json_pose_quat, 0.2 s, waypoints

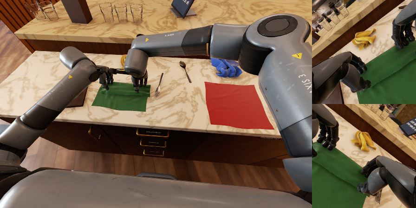R 542 132 48, -14 6 -99, 99 1 -14, 30, tips 17 24 124, 26 70 125, 6 72 125, -15 71 121. L 547 290 49, -13 -6 -99, -99 -1 13, 30, tips 17 -24 124, 26 -70 124, 6 -70 125, -15 -70 121. Base. Head 5 56. Camera 122 6 529, 56 5 -83, 8 -100 0
{"right": {"position": [0.542, 0.132, 0.048], "rotation": [0.073, -0.705, -0.705, 0.028], "gripper": 0.030, "thumb": [0.017, 0.024, 0.124], "index": [0.026, 0.070, 0.125], "middle": [0.006, 0.072, 0.125], "ring": [-0.015, 0.071, 0.121]}, "left": {"position": [0.547, 0.290, 0.049], "rotation": [0.068, 0.709, -0.702, -0.024], "gripper": 0.030, "thumb": [0.017, -0.024, 0.124], "index": [0.026, -0.070, 0.124], "middle": [0.006, -0.070, 0.125], "ring": [-0.015, -0.070, 0.121]}, "base": [0.000, 0.000, 0.000], "head": [0.083, 0.974]}

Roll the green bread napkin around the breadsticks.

{"right": {"position": [0.527, 0.129, 0.048], "rotation": [0.057, -0.705, -0.706, 0.027], "index": [0.025, 0.069, 0.125], "middle": [0.006, 0.070, 0.124]}, "left": {"position": [0.533, 0.300, 0.050], "rotation": [0.051, 0.710, -0.702, -0.021], "thumb": [0.017, -0.023, 0.124], "index": [0.025, -0.070, 0.124], "middle": [0.006, -0.071, 0.125], "ring": [-0.014, -0.070, 0.121]}}
